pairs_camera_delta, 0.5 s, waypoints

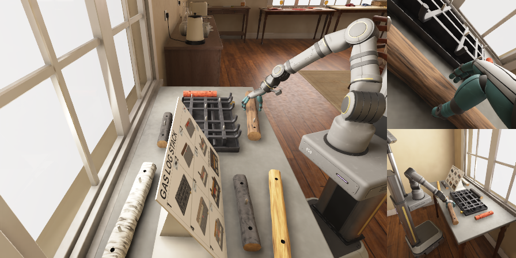R 299 -104 1132, 1 83 56, -99 -8 14, 63, tips 13 1 105, 18 76 105, 4 77 105. Base. Camera 1373, -1 -83 -56

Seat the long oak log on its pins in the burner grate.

position x=+0 y=+17 z=+12 rotation rx=+0.1 ry=-0.3 rz=+0.4 grip=-30 thumb thumb_x=+1 thumb_y=+23 thumb_z=-1 index index_x=+0 index_y=-16 index_z=+0 middle middle_x=+0 middle_y=-8 middle_z=-1
